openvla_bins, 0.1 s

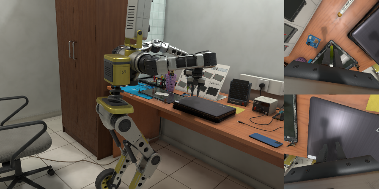R 365 -1 1659, -2 94 34, 93 15 -34, 26. L 361 -77 1877, -6 95 30, -34 27 -90, 10. Base. Camera 1320, 4 -96 -29

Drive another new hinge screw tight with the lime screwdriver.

128 128 128 128 128 128 61 128 128 128 128 128 128 0 128 128 128
